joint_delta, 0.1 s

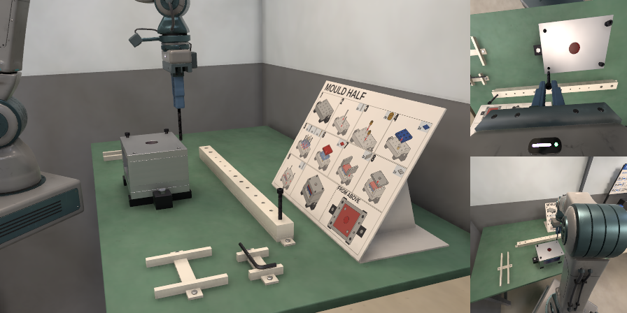R joints 44 9 -16 108 3 64 -20, 285 -359 1088, 0 0 -100, 65 76 0, 12. Torso joints 509. Base. Camera -532 -1006 1263, 82 50 -29, 51 -86 -3

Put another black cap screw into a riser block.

R500499500512500489500488 B500500500
